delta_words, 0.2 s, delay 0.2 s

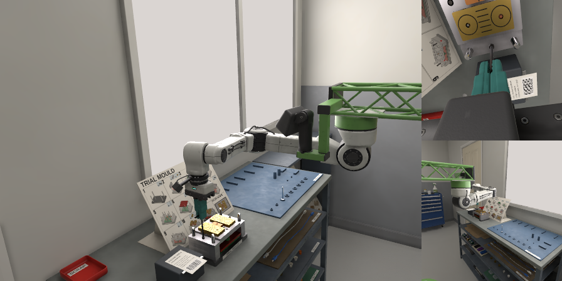R -66 544 1027, 0 100 0, 77 -1 -64, 4. Base. Camera 717, -2 26 96, 100 6 0

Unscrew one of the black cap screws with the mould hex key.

R up 8 cw 43 close 4 B500500500
